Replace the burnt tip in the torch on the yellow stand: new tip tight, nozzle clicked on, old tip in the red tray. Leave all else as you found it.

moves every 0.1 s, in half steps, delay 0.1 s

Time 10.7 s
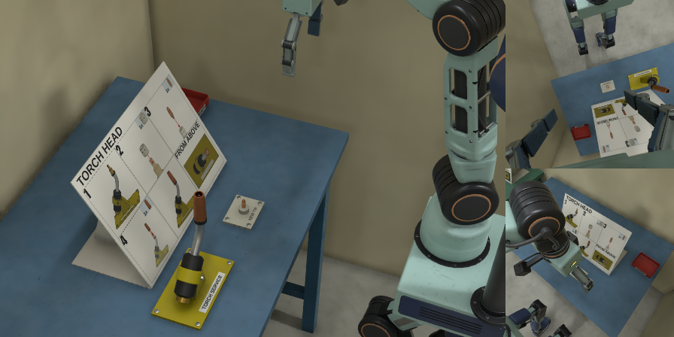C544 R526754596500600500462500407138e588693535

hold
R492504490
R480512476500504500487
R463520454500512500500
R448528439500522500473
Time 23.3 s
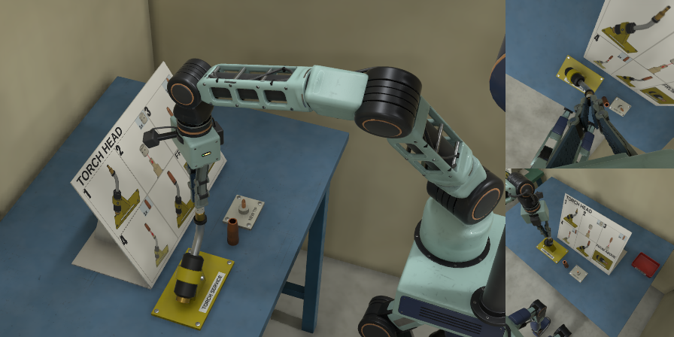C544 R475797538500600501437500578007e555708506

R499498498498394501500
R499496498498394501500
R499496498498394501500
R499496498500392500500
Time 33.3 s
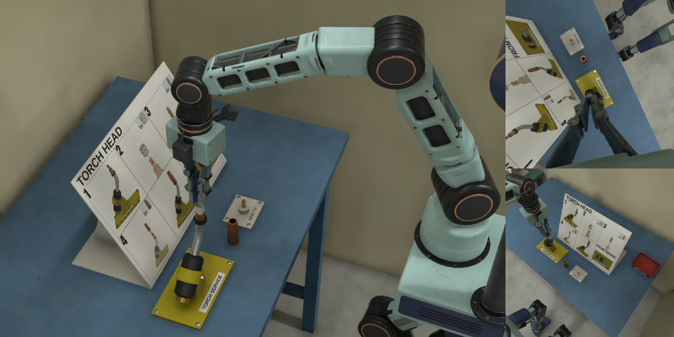C544 R475797538500600500596500473007e559702527

R500500500500390500500
R500500500501388502500
R500500500500388500500
R500500500500388500500
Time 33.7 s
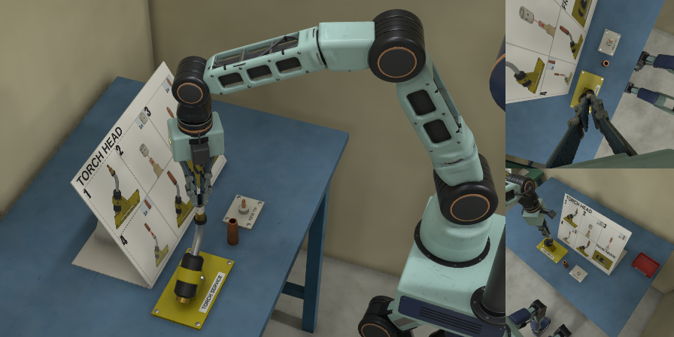C544 R475797538501600500584499554007e559702531

R500500500500388500500e502500510
R500500500499390503500
R500500500501398502500
R500500500500434500500
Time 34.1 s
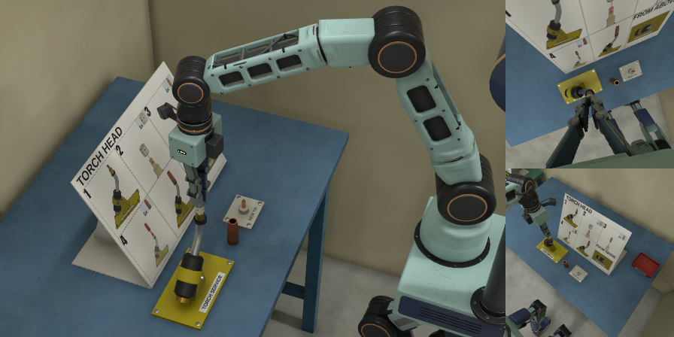C544 R475797538500600501524499597007e559702534

hold
hold
hold
R500500500500500500514
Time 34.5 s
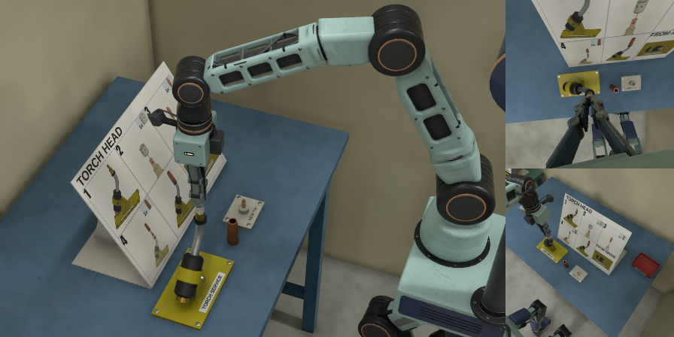C544 R475797538501600500520500598007e559702535

hold
hold
hold
R500500500500524500500
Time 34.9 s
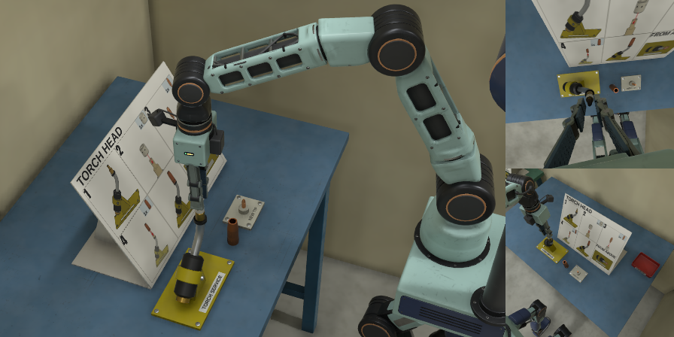C544 R475797538500600500520500598021e559702535

R500500500500570500500
R500500500500600500500
R500500500500612500500
R500500500500612500500
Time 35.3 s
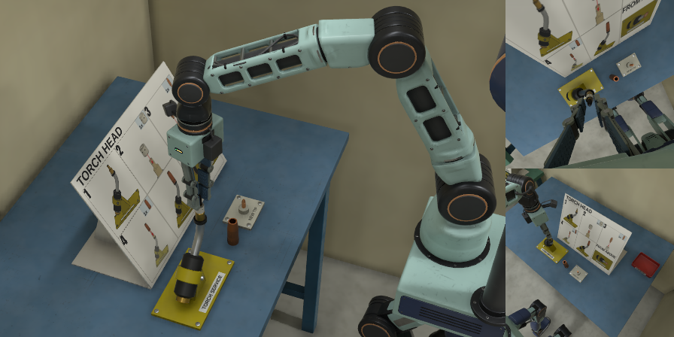C544 R475797538500600500575500566021e559702532

R499500498500612500500
R500500500500610500500e500500478
R500500500500612500500
R500500500500612500500
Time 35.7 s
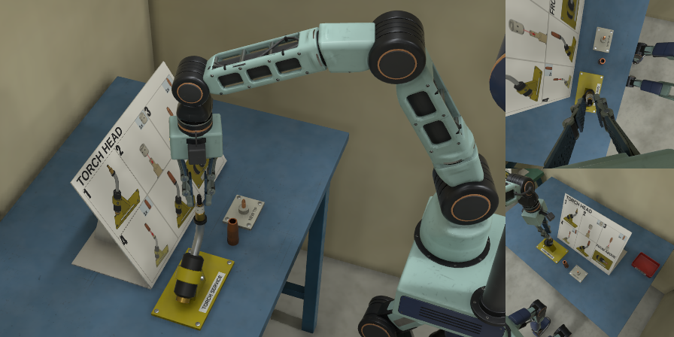C544 R475796538500600500599500489021e559702528

R500500500499612498500
R500502500499610498500
R500500500500610500500
R500500500500612500500
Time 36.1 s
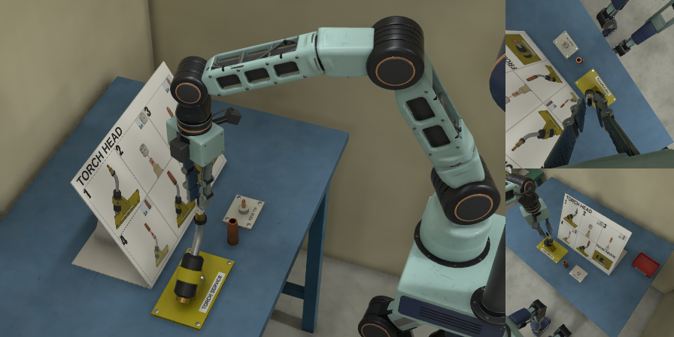C544 R475797538500600500558500419021e559702525

R500500500500612500500e499502477
R500500500500610500500
R501500497500612500500
R500500500500610500500
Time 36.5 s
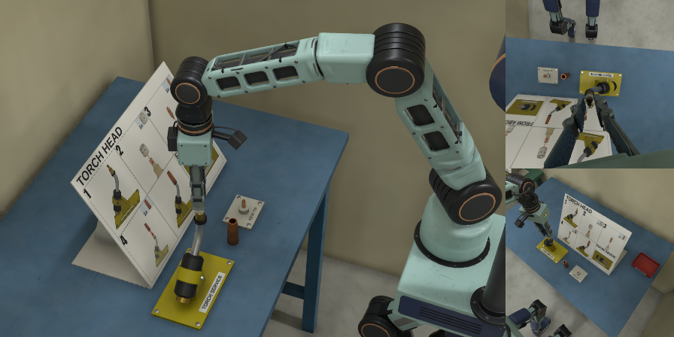C544 R475796538500600500479500402021e558703521

R500500500500612500500
R500500500500612500500
R500500500500612500500e494508474
R500500500498612501500
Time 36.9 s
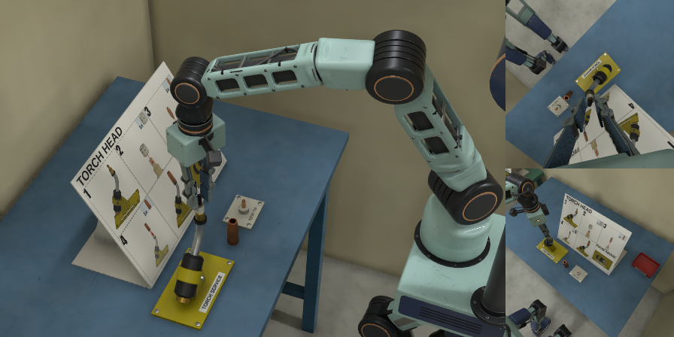C544 R475796538500600500413500451021e557704516

R500500500500612500500
R501500502499610498500
R499500498499612498500
R500500500500610500500e494512468
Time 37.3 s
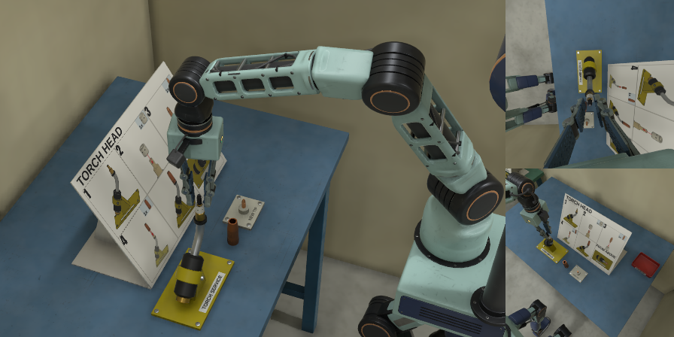C544 R475796538500600500405500532021e556706512

R500500500500612500500
R500500500500612500500
R500500500500612500500
R500502500502612499500
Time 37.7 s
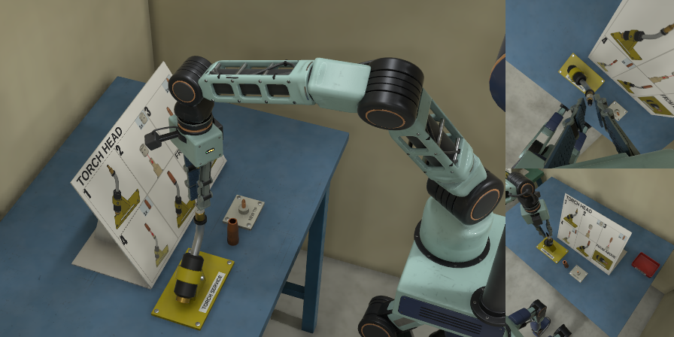C544 R475796538500600500461500592021e555709505

R500502500501610497500
R500500500499588498500
R500500500500540500500e495510483
hold
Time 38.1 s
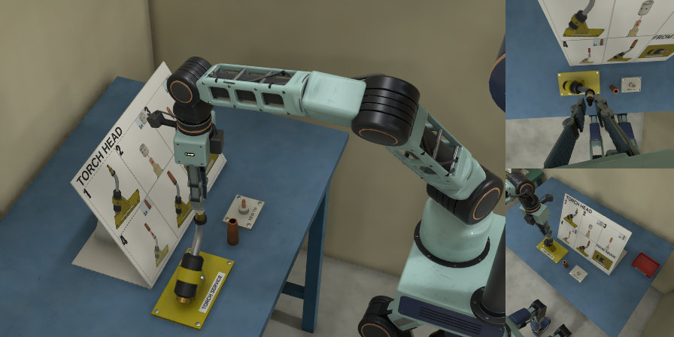C544 R475796538500600500520500598021e553712500

hold
hold
R499500503500500500479
hold
R500500500
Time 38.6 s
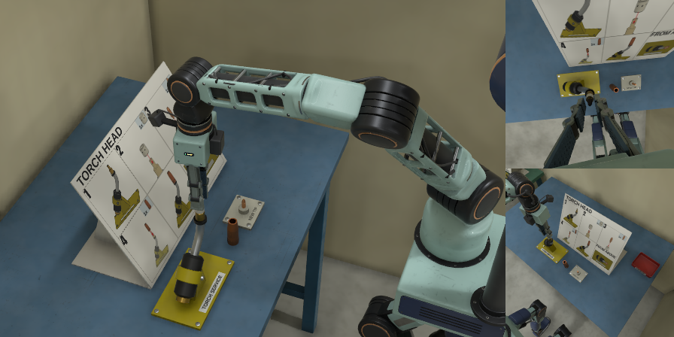C544 R475796538500600500520500598011e552712499

hold
hold
hold
hold
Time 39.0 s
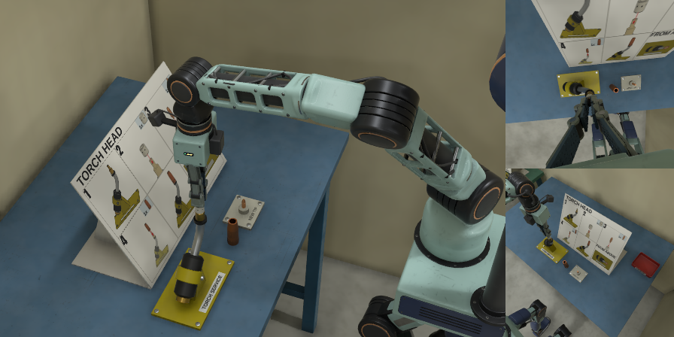C544 R475796538500600500520500598007e552712499

hold
R500498500500474500500
R500498500500430500500
R500498500500400500500
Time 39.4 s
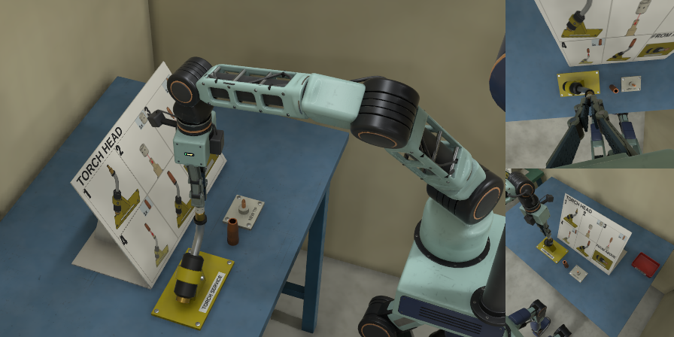C544 R475796538500600500505500600007e553711501

R500498500498390501500
R500498500498390501500
R500498500498388501500
R500498500499390503500
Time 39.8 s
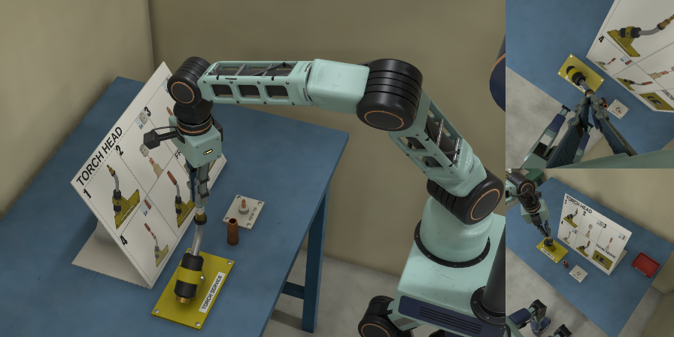C544 R475796538501600500431500572007e555707509

R500498500499388503500
R500498500500388500500e506492521
R500498500500390500500
R500498500498388501500
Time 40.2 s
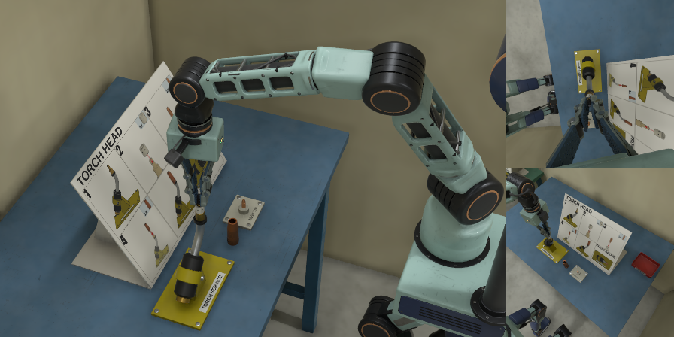C544 R475796538500600501400500496007e557705514

R500498500498388501500
R500498500500388500500
R500498500500390500500
R500498500498390501500
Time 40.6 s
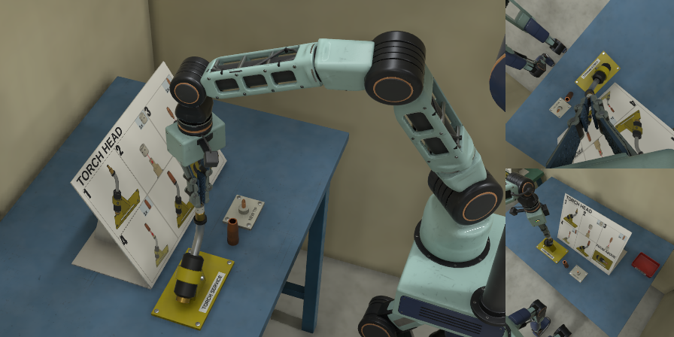C544 R475796538500600500444500417007e558703520

R500498500498390501500
R500498500500388500500e503498512
R500498500500388500500
R500498500500390500500
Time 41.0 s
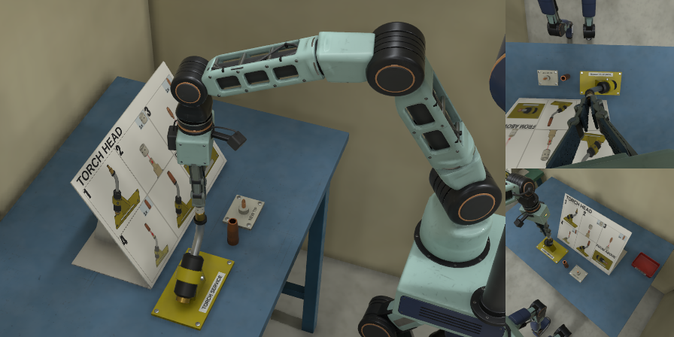C544 R475796538500600500514500401007e558703523

R500498500500390500500
R500498500500390500500
R500498500500390500500
R500498500500388500500
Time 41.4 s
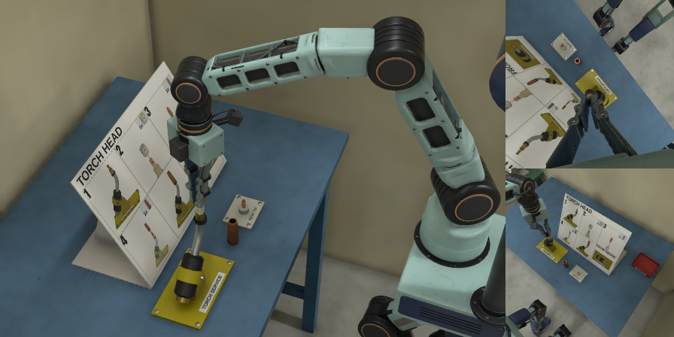C544 R475796538500600500588500453007e559702527

R500500500498388501500
R500500500499388503500
R500500500501390502500e503498507
R500500500500388500500
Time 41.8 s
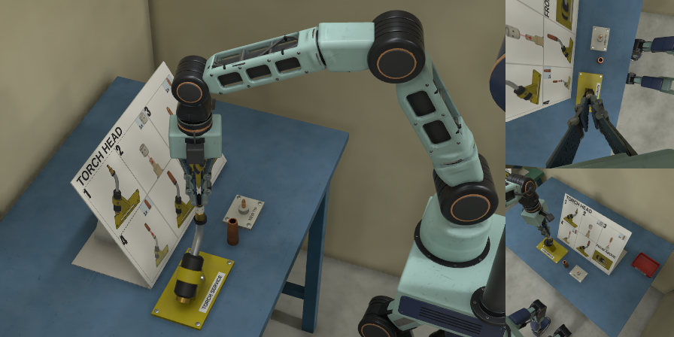C544 R475797538500600500597500524007e559702530

R500500500500388500500
R500500500501390502500
R500500500501390502500
R500496500500412500500
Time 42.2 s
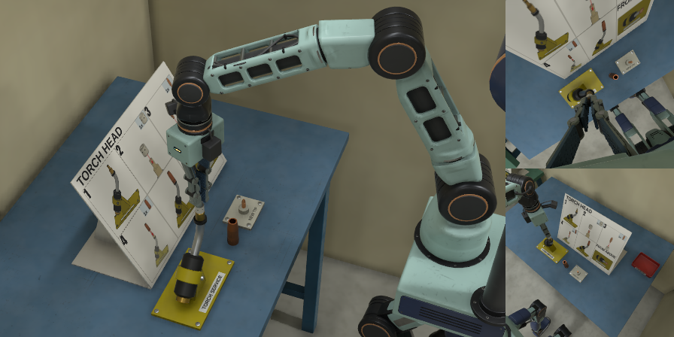C544 R475797538500600501548499588007e559702534

R500490500498458501500
R500488500
R500494500500500500500
R500498500
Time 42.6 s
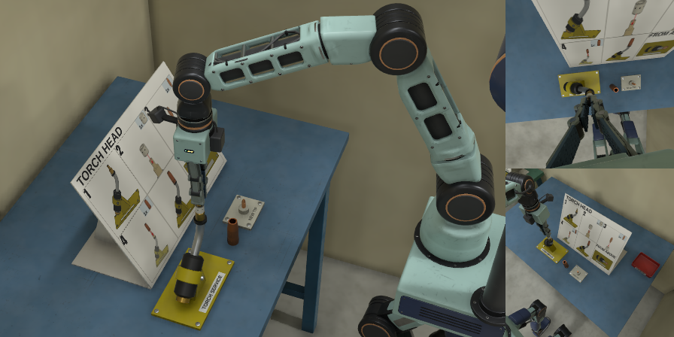C544 R475795538500600500520500598007e560702535

hold
hold
R501478504
R503458512
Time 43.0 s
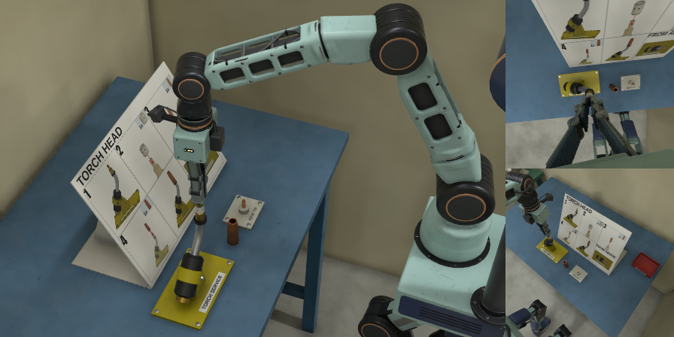C544 R475794538500600500520500598007e561701535

R506452536501502502500
R509460565503506503500
R514476589507510506500e526490528
R515492604508514510500e529490536
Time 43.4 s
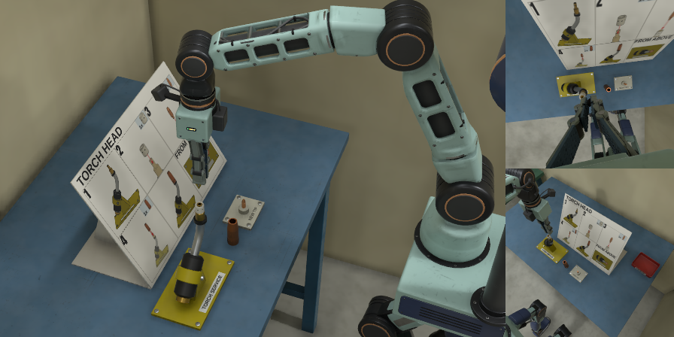C544 R477785548498600502523499597007e565699538

R513506609509518512500e524494529
R511514610509518512500e520496522
R508522607511518513500e514498520
R508526607510518513500e510498520
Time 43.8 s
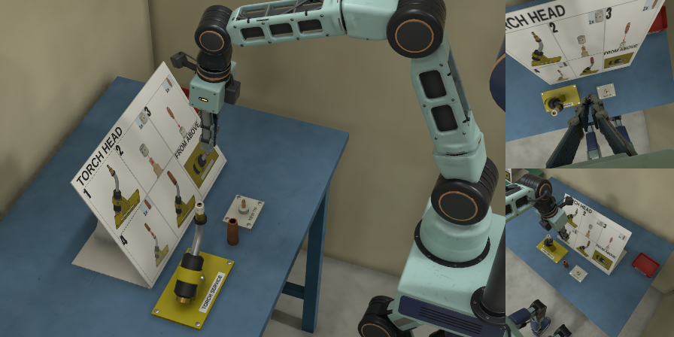C544 R480787572491599508536495593007e570699544

R506528607510520513500
R503530606510518513500
R501534607508518516500
R501536607508518516500
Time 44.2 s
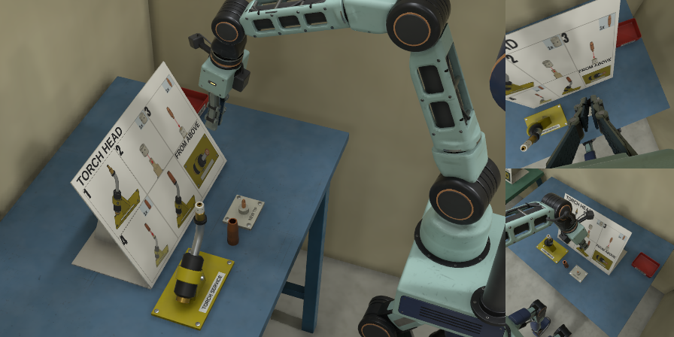C544 R481793595483597517549494587007e570699549

R498538604508518516500
R495540601507518517500e492518546
R491542602507518517500e496522562
R488540601507518517500e497528568
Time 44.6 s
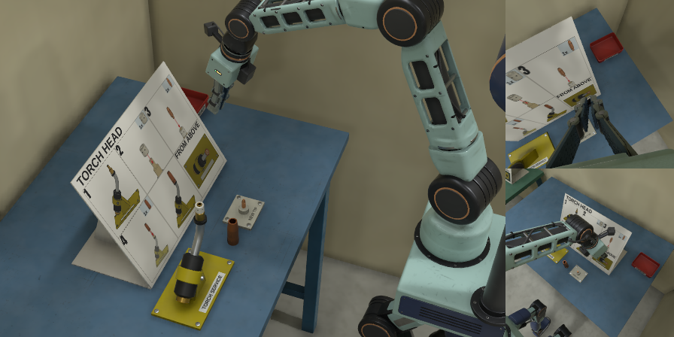C544 R481802618475594524561496579007e568703559

R481544600507518519500e495534571
R478546597505518519500e493538569
R473548595505518519500e484544564
R467550590505516519500e474548555
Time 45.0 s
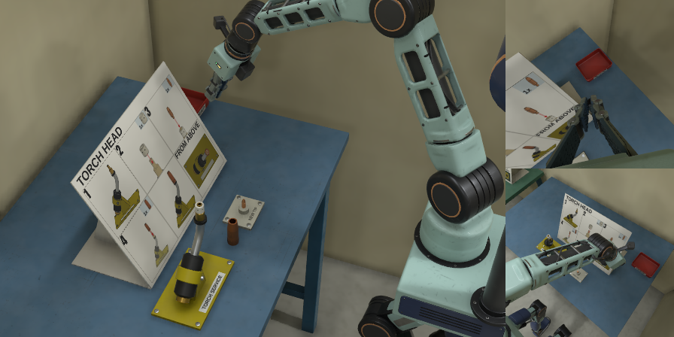C544 R478812639467589532571501570007e566712574

R459554587505516519500e464556551
R453554583505514517500e458564547
R448552570503510514500e455568539
R445548556502506510500e455568533
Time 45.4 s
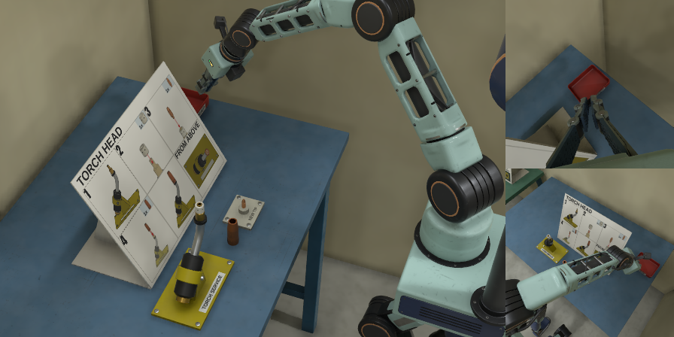C544 R469823658461584538578508562007e558726585

R456534535e465552520
R469520519e477536511
R483508507e486516503
Re496504500
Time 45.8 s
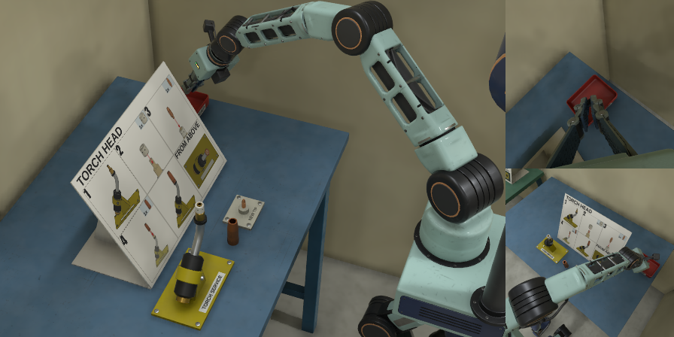C544 R461830665459582539579510561007e552734589

hold
R499500498500502500500
hold
hold
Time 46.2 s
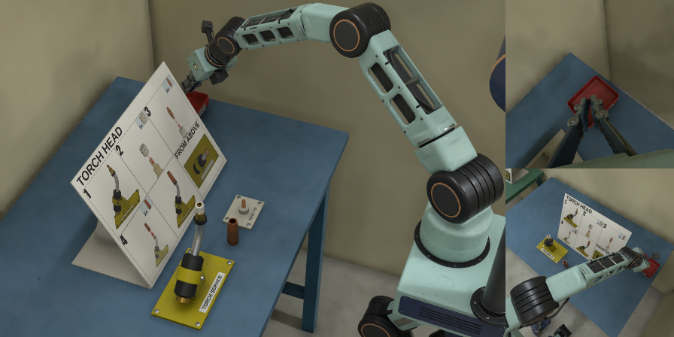C544 R461830665459582540579510561007e552734588

hold
R497514503
R493532505
R490550506
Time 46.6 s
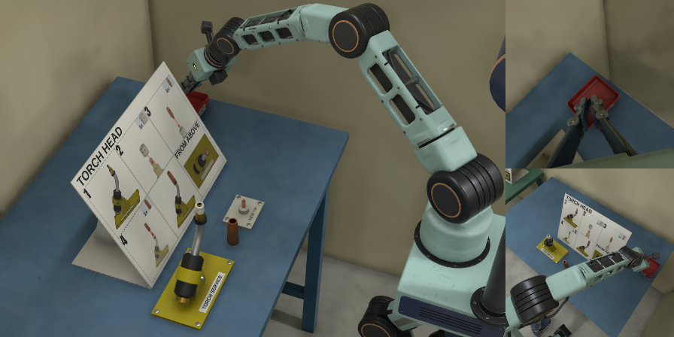C544 R461832665459582540579510561007e551737589

R488556507
R488554507
R490546506
R493532505
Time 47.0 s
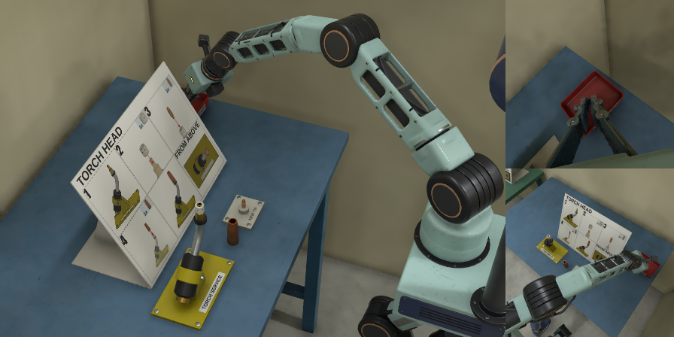C544 R458844667459582540579510561007e547745592

R497520503
R499510503
hold
hold
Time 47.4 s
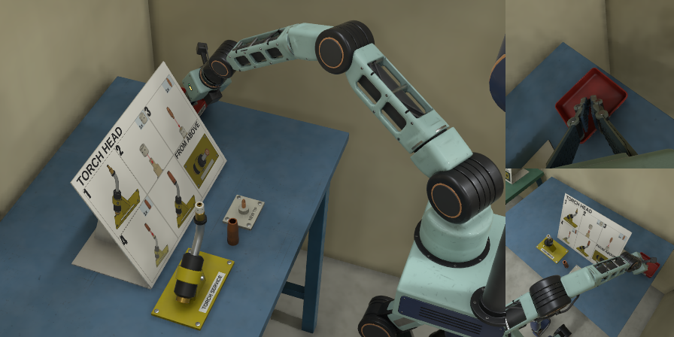C544 R457848668459582540579510561007e546747592

R500500500500500500521
hold
hold
hold
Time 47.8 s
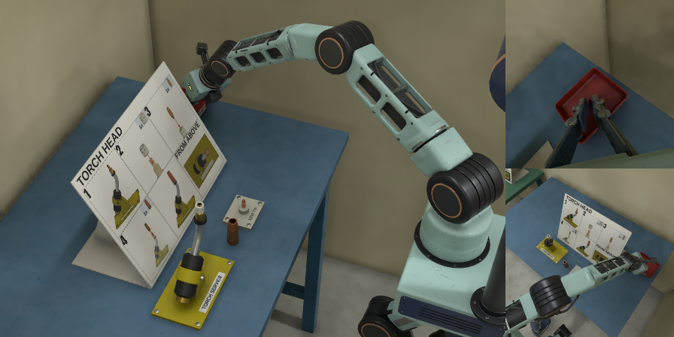C544 R457848668459582540579510561025e546747592

hold
hold
R502496499
R505480496
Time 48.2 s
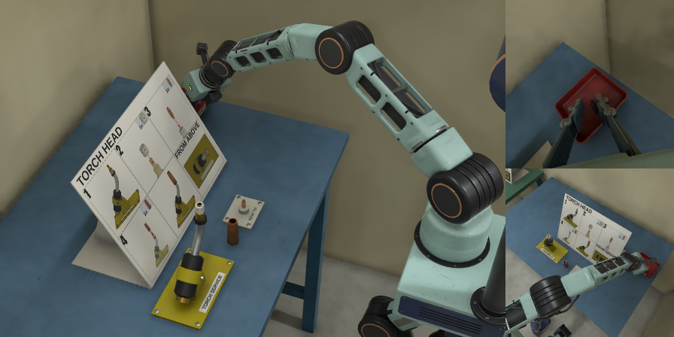C544 R457847667459582540579510561028e546747592

R512460491
R529448480497500499500
R548444470495502498500
R562442454489506494500
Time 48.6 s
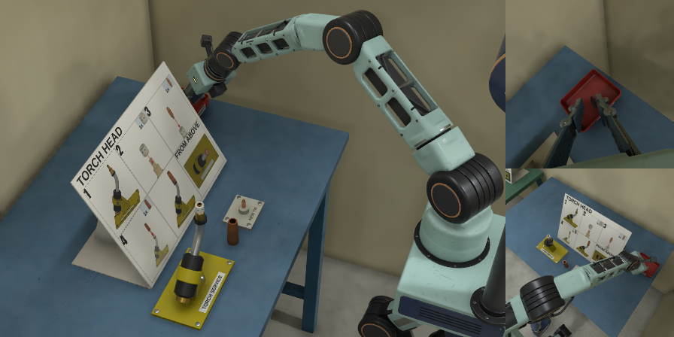C544 R463837664460583539579510560028e552735589

R566446439482510492500
R564454428479512489500
R563462419478514487500
R557472411480514487500
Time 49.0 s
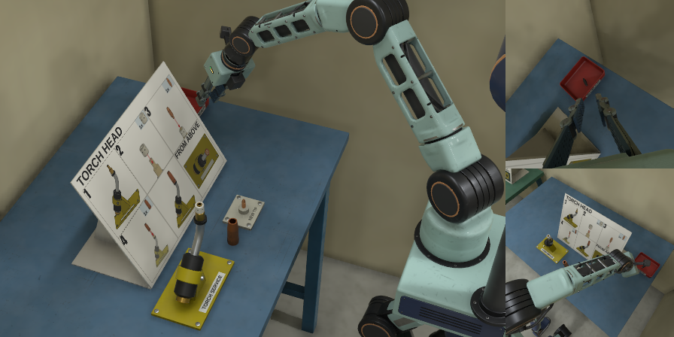C544 R479826647469590530586513549028e561720582

R555480405480514487500
R550486403480514487500
R547492400480516487500
R541500398479516485500
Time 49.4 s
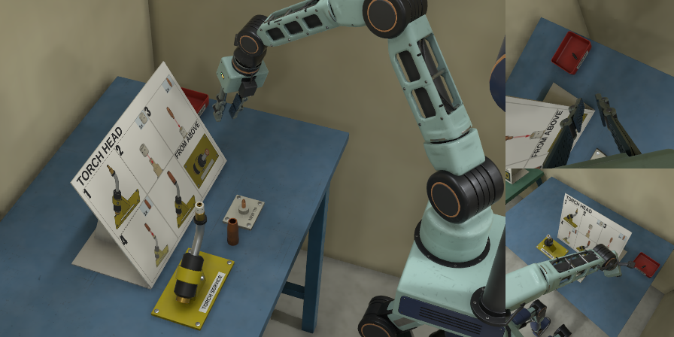C544 R488823628479595521591512539028e566710572

R536506395479516485500
R534512394481516484500
R529516394481516484500
R523524394481514484500
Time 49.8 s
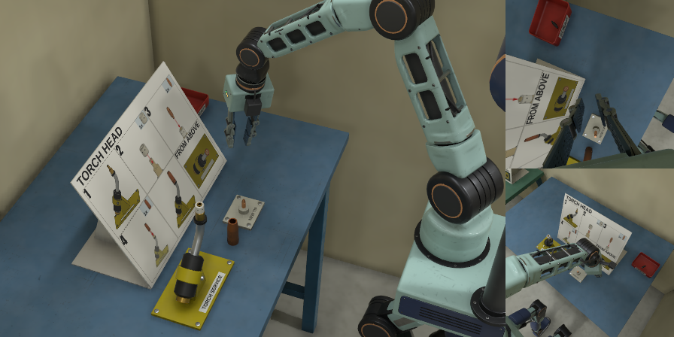C544 R495825606490599510596507526028e566706564

R517532395483514485500
R508536405487512488500
R501536420490508491500e472506483
R497532443
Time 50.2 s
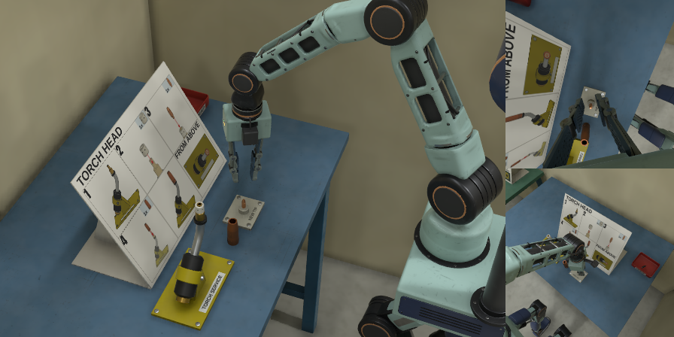C544 R497832585499600501599501517028e561707560

R496522467
R497510486
hold
hold
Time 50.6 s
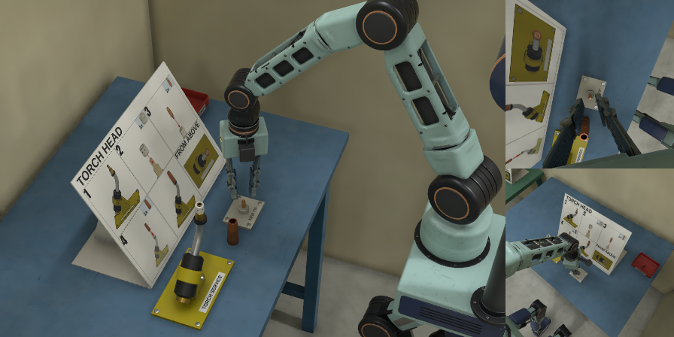C544 R496835581500600500599500517028e559708559

hold
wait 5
R502512499
R502524499
R502534499
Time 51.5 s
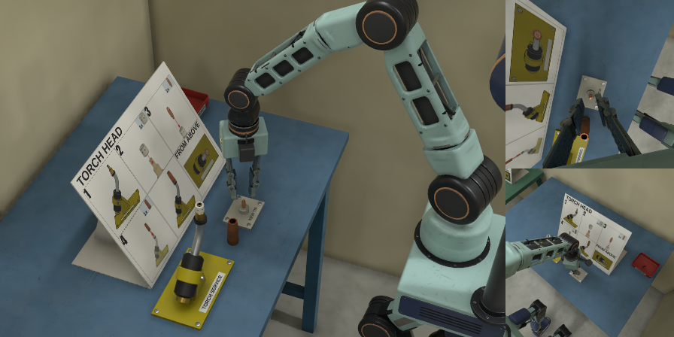C544 R497837581500600500599500517028e558708560

R500534500500502500500
R502528499
R500520500500500500500
R501510502
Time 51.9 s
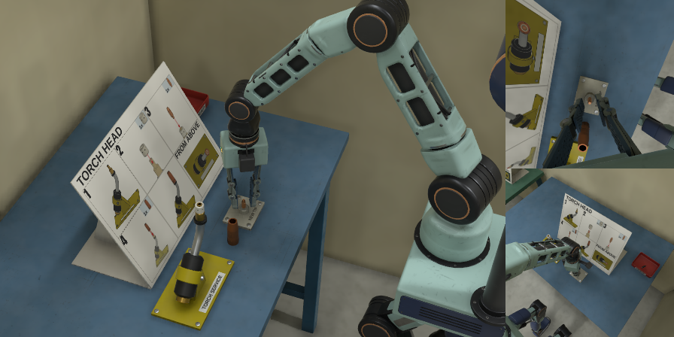C544 R497844581500600500599500516028e555711562

hold
R500500500
R500500500500500500472
hold
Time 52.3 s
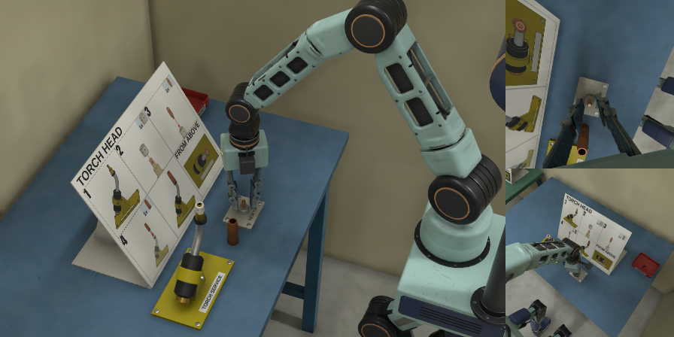C544 R497844581500600500599500517028e555711562

R500500500
hold
hold
hold
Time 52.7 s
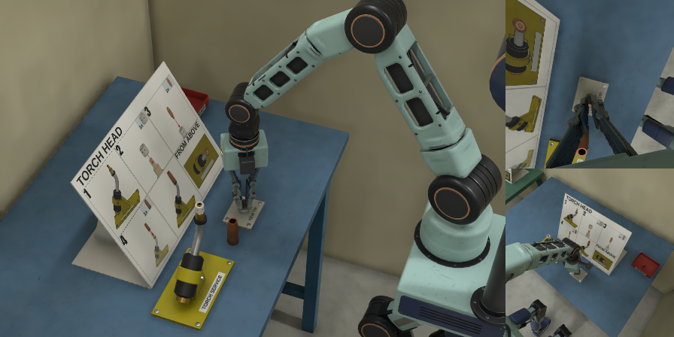C544 R497844581500600500599500517008e555711562

hold
hold
hold
hold
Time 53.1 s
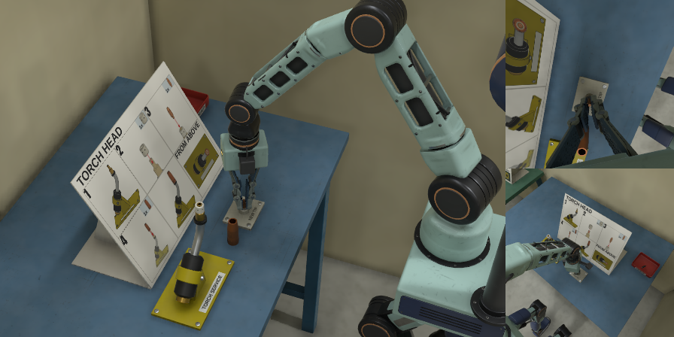C544 R497844581500600500599500517007e555711562

R500482500
R499458498500496500500
R498430494500484500500
R494410490500470500500
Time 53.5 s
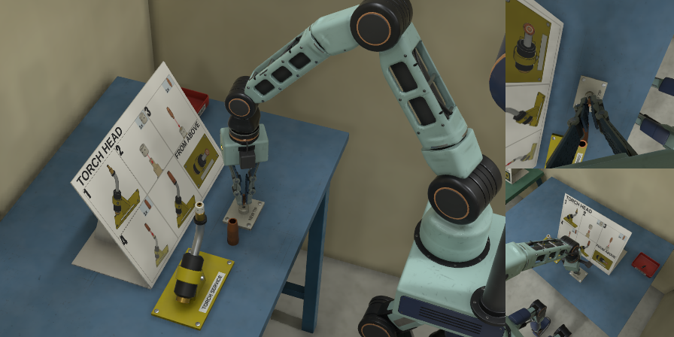C544 R496833580500600500597500525007e559708560

R490402480500456500500
R489404472499446498500
R483406462499440498500
R479414457500442500500
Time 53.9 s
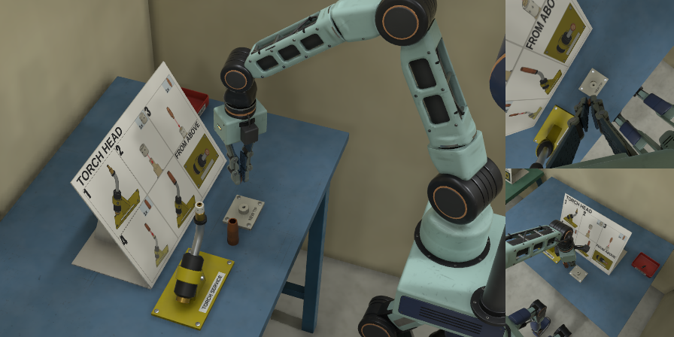C544 R494815575500600500583500556007e568702555

R473416448500442500500
R473422442499442498500
R468430435499442498500
R466436430500442500500
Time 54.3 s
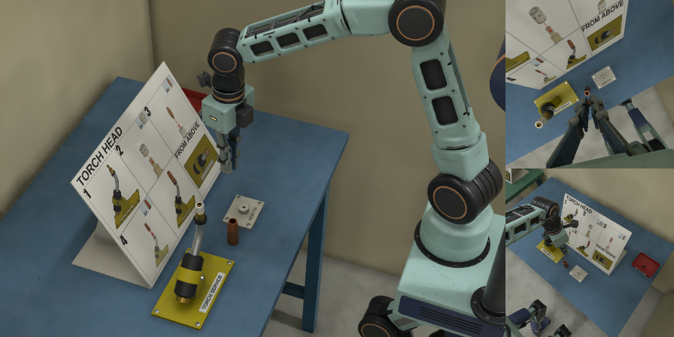C544 R487796561500600500546500589007e570700551

R464446424500442500500
R461454418500442500500
R461468423500454500500
R467480431498470501500
